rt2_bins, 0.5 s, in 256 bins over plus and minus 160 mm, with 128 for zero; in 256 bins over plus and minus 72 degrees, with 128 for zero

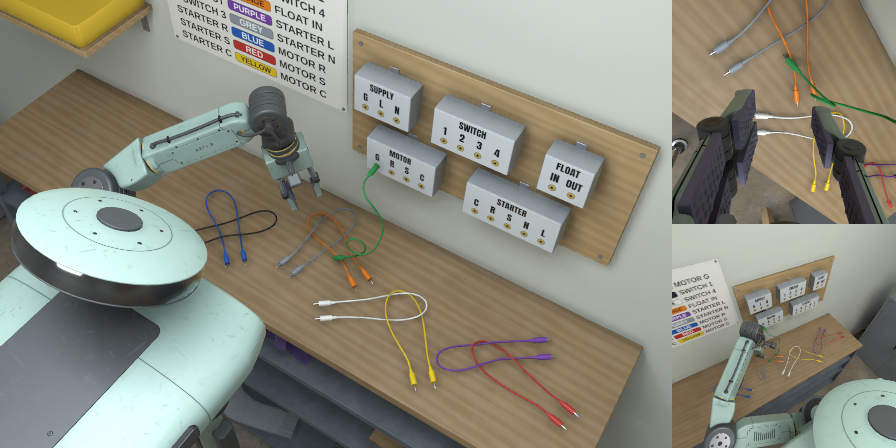R 614 56 255, 18 -14 -97, 73 -65 22, 42. Base. Camera -202 -593 1410, 52 37 -77, 56 -83 -1

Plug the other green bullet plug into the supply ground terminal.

0 138 127 68 111 149 191 166 128 128 128
